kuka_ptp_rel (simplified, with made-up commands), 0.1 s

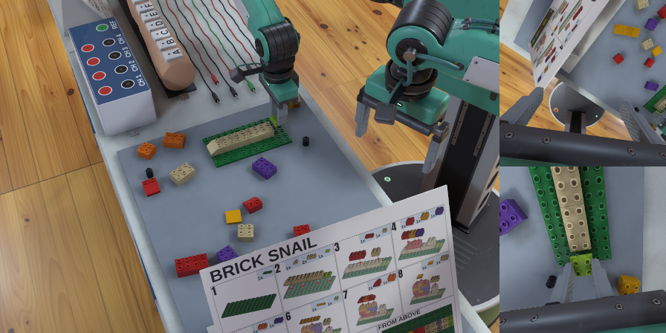R joints 108 77 -122 141 -98 77 -91, 352 -320 65, -1 1 -100, -43 -90 -1, 25. L joints 118 24 -91 97 116 -97 74, 522 48 348, 1 0 -100, 0 -100 0, 110. Torso joints 533. Base. Camera 1126 306 1020, -48 -45 -75, -66 75 -3

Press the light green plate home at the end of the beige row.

R: PTP_REL {A1 -0.25, A2 -0.05, A3 -0.08, A4 -0.08, A5 -0.27, A6 -0.18, A7 0.02}
R: GRIP(0.0)
